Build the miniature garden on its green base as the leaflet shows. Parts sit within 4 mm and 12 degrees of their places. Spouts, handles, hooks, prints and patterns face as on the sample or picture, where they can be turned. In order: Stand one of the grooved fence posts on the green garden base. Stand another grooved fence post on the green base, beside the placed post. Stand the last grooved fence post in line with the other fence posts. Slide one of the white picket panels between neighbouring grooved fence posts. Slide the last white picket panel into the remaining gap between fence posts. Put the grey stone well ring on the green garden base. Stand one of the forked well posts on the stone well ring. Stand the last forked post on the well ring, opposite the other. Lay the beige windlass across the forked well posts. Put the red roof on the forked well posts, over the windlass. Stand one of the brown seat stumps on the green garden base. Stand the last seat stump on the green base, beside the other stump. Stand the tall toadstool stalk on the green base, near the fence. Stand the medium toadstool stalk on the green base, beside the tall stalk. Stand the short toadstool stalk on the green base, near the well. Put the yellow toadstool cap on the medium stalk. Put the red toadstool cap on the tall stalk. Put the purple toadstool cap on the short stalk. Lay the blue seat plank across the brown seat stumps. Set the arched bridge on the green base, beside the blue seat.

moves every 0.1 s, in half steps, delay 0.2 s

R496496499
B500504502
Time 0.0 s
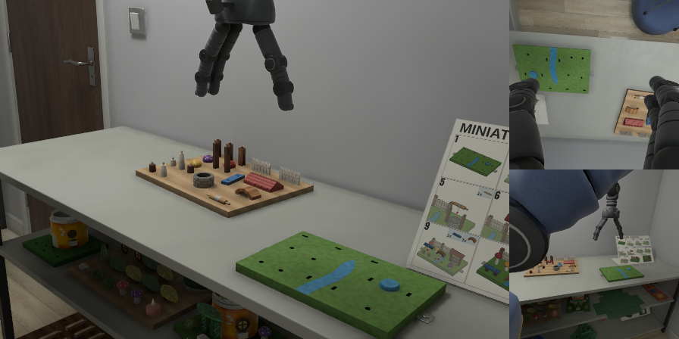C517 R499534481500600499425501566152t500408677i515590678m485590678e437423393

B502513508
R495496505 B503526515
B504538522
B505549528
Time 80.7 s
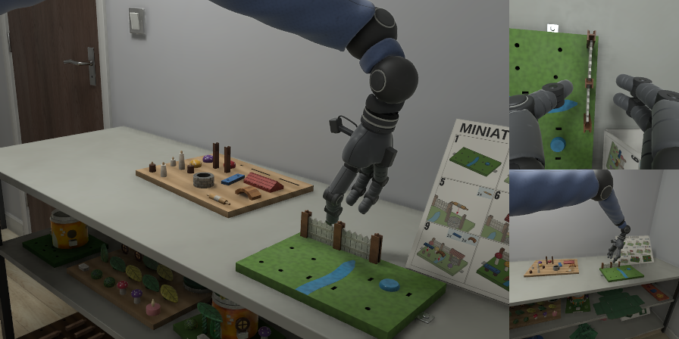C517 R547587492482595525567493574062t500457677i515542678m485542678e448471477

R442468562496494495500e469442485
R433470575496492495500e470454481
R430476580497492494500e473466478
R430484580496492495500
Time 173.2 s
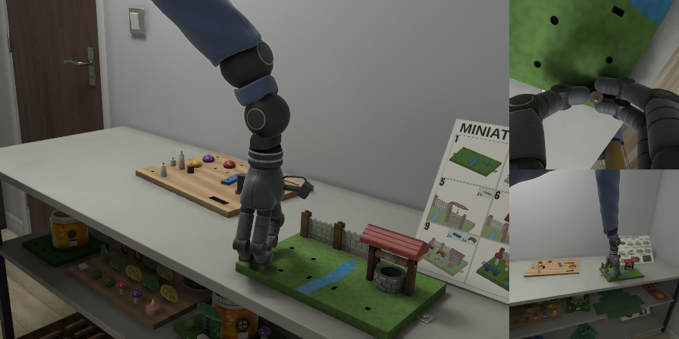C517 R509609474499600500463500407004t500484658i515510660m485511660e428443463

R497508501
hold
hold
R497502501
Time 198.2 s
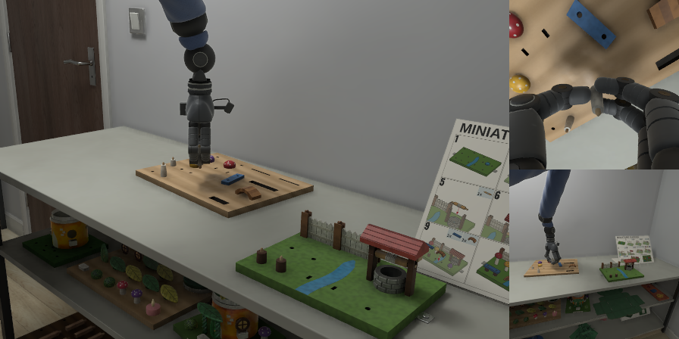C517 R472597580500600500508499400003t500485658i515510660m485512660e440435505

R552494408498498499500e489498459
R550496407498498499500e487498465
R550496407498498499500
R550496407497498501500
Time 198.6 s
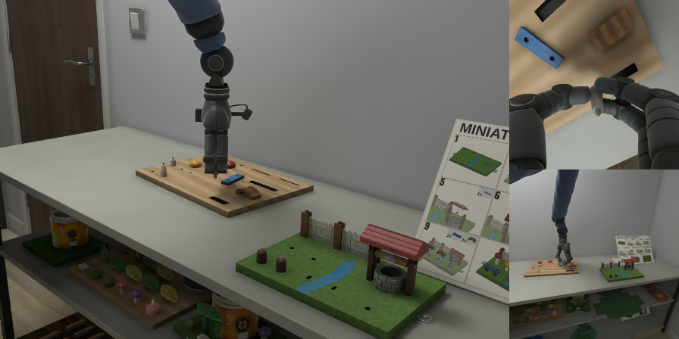C517 R484596560500600499509499400003t500485658i515510660m485512660e436434495

R553494406
R550496407498498499500
R550498407498498499500
R552496408
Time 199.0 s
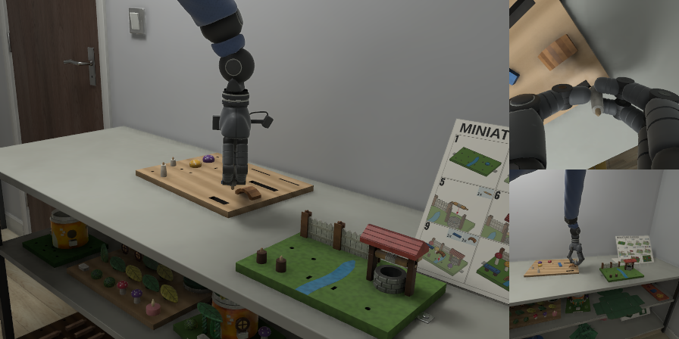C517 R495596540499600498511499401003t500485658i515510660m485512660e433433488

R550496407497498501500
R550498407
R550498407500498500500
R551498405500498500500
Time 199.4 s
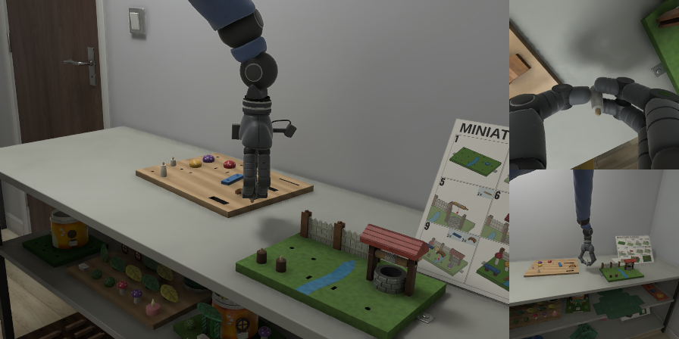C517 R507596520498600498512498401003t500485658i515510660m485512660e432434485

R549496408498498499500
R543498419
R536498431498498499500
R529498445
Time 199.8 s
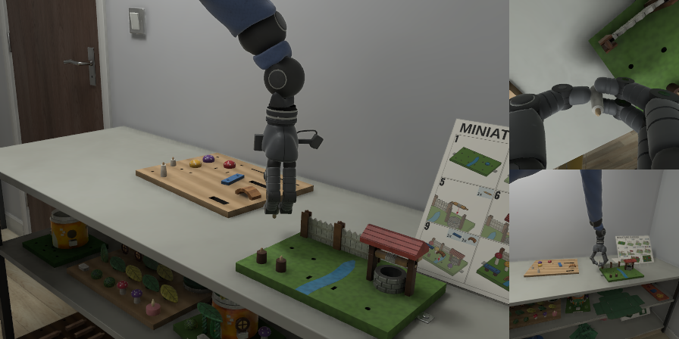C517 R518596500497600498513498401003t500485658i515510660m485512660e433437482

R521498459i500499500m500494496
R513498473
R507498483
R500498491
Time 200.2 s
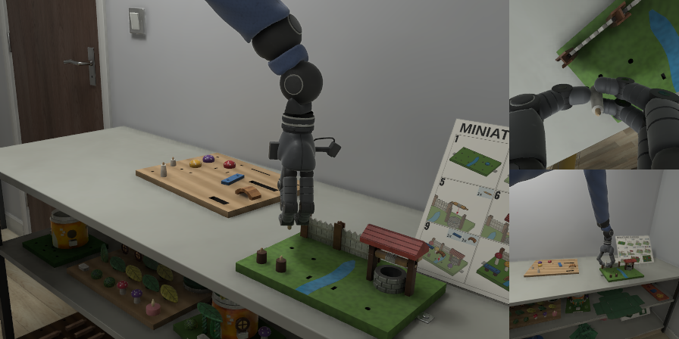C517 R523597491497600498514498401003t500485658i515510660m485512660e435439482

hold
hold
hold
R497506501
R497514501499500497500
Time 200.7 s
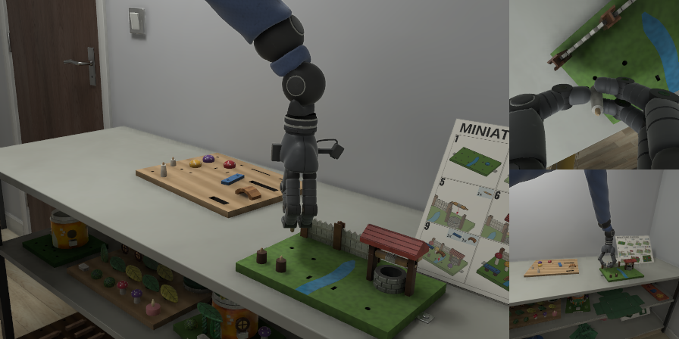C517 R524597490497600497514498401003t500485658i515510660m485511660e435439482

R498524499500500496500
R498526499
R496522500501500498500
R497514501
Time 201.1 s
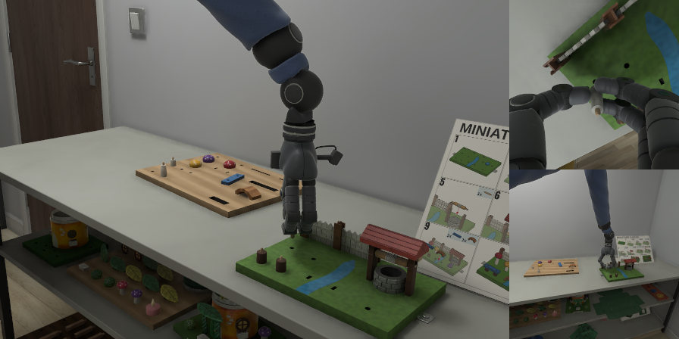C517 R524602490499600497514497401003t500485658i515510660m485511660e436442481

R497508501
R497506501
R497506501
R497506498
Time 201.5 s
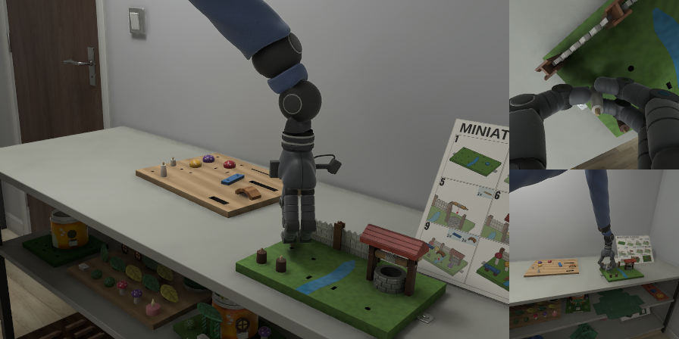C517 R524605490499600497514497401003t500485658i515510660m485511660e437444480

R497502498
hold
hold
R497500501
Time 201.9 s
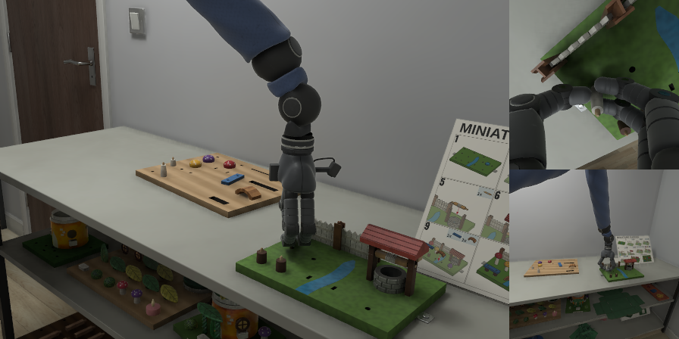C517 R524606490499600497514497401002t500485658i515509660m485511659e438445480

R497502501
R498506499m500494497
R498506499
R498506499
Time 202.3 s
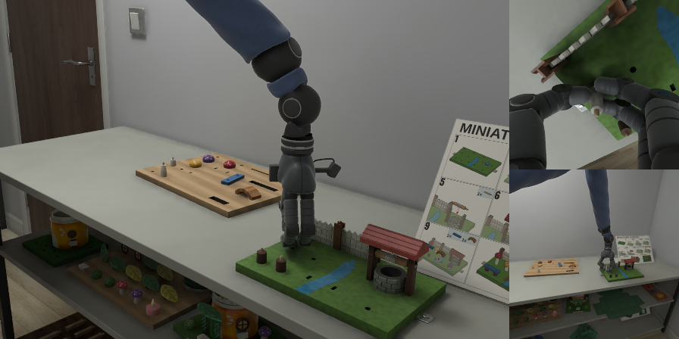C517 R524607490499600497514497401002t500485658i515509660m485511659e438445480

R498508499
R498510499
R498508499
hold
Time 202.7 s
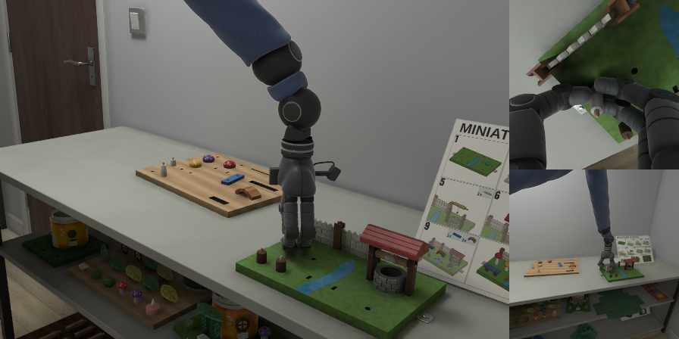C517 R524609490499600497514497401002t500486658i515509660m485511659e439447480

hold
R497502501
R498498499m500496498
Rt500501500m500498499
R498496499t500499500i500501500m500501500
Rt500498500i500502500m500502500
Rt500496500i500504500m500503500
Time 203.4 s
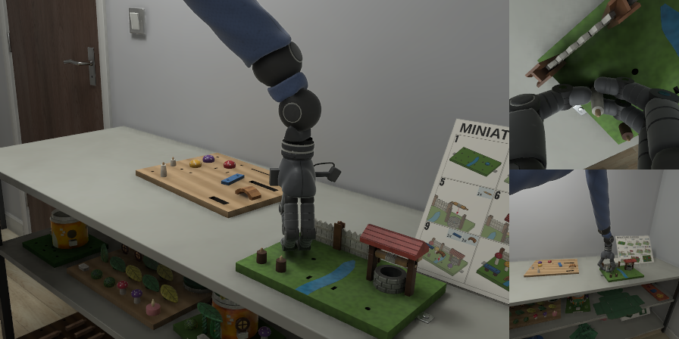C517 R524609490499600497514498401004t500485658i515510660m485512659e439446480

Rt500495500i500505500m500504500
Rt500493500i500512500m500509501
Ri500513500m500510501
Rt500497501i500508501m500507502
Ri500502501m500502501
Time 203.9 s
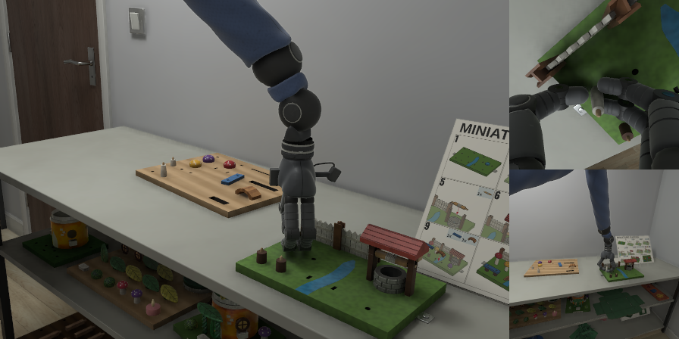C517 R524609490499600497514498401016t500479658i515517659m485518659e439446480

hold
Rm500498500
Rm500499500
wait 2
R497480501t500499500
R497462501
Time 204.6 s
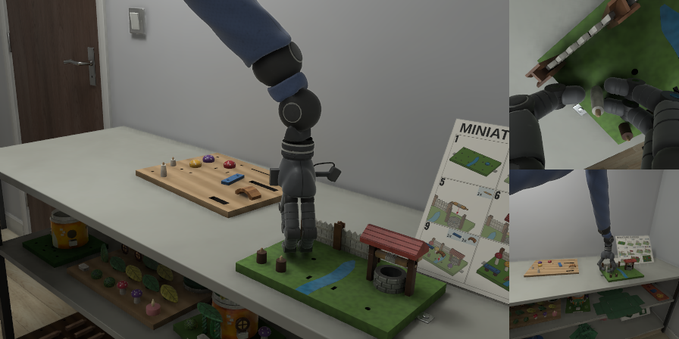C517 R524609490499600497514497401022t500477659i515522660m485522660e439446480

R496438500
R490426506500502500500
R474426529500514500500
R456436558500526500500
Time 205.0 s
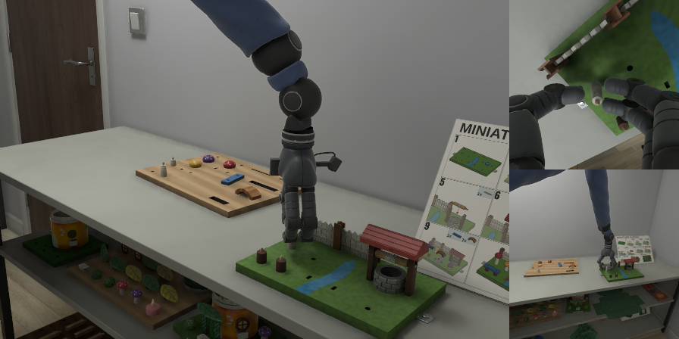C517 R524600490500600497514497401023t500476659i515522660m485522660e434438481

R442454575500534500500
R435468583500536500500
R433482586502538501500e490498481
R434486585502538501500e497506480
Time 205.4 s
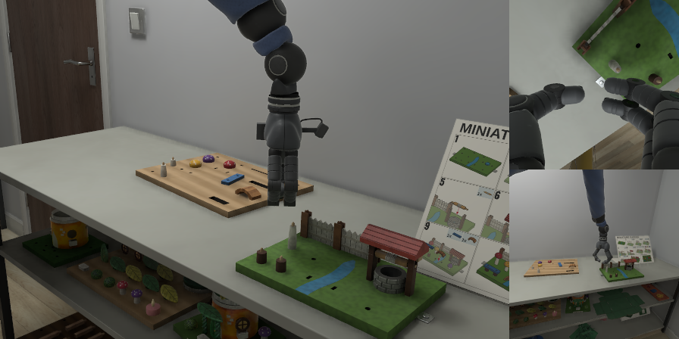C517 R514588503500600497494497400023t500476659i515522660m485522660e427430479

R434490585502538501500
R434490585500538500500
R433492586500538500500
R431494585502538501500
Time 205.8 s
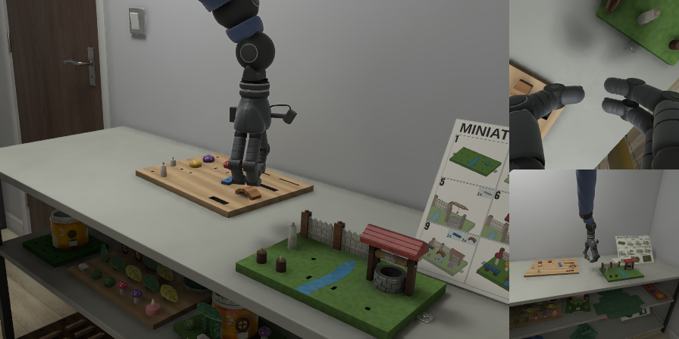C517 R500586521500600498466498406023t500476659i515522660m485522660e425429476

R432496584502538501500
R433496582500538500500
R434498585500538500500
R434498585503538499500
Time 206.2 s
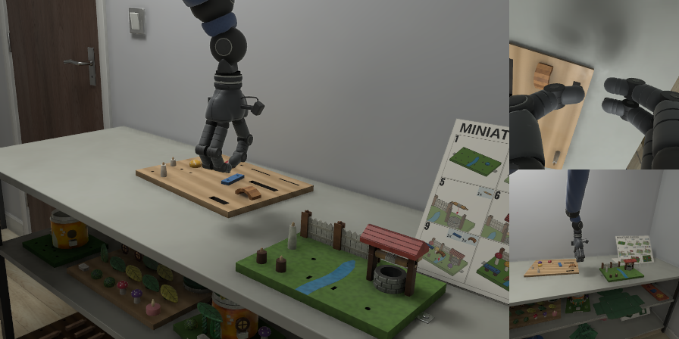C517 R486585540501600498440499420023t500476659i515522660m485522660e427432476

R434498585502538501500e529528518
R432498584502538501500e531528527
R432500584502538501500e533530530
R432502584502538501500
